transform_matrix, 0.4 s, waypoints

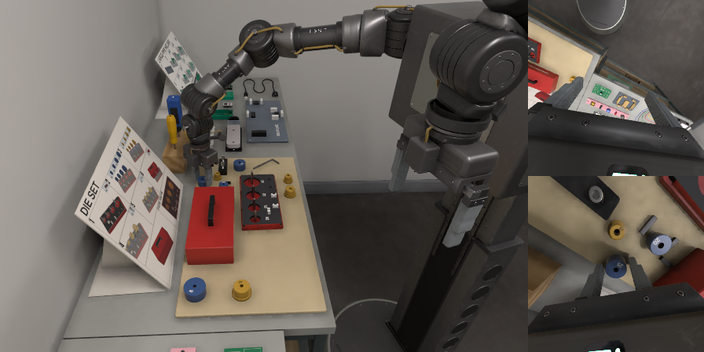R 581 -453 32, 0 0 -100, -56 83 0, 44. L 371 230 421, 0 0 -100, 0 100 0, 110. Base. Camera 713 523 755, -27 -76 -59, -95 32 2
right matrix: -0.826 -0.564 0.001 0.581 -0.564 0.826 0.002 -0.453 -0.002 0.001 -1.000 0.032; gripper: 0.044
left matrix: -1.000 -0.001 0.000 0.371 -0.001 1.000 0.000 0.230 0.000 0.000 -1.000 0.421; gripper: 0.110
base: 0.000 0.000 0.000

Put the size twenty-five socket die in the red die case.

right matrix: -0.826 -0.563 0.002 0.582 -0.563 0.826 0.001 -0.453 -0.002 0.000 -1.000 0.034; gripper: 0.025
